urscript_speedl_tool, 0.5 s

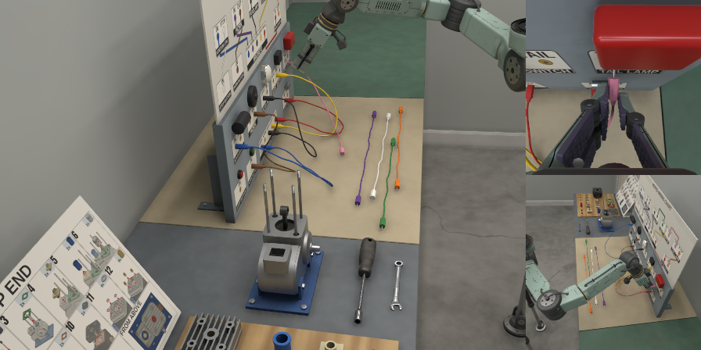R 61 656 1726, -54 83 13, 23 0 97, 11. Base. Camera 812, -4 52 86, 100 8 0

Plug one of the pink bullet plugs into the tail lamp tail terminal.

speedl(in_tool([0.013, -0.001, 0.001, 0.00, 0.04, -0.01]), a=5)
rq_move(255)
set_base([0.000, 0.000, 0.000])
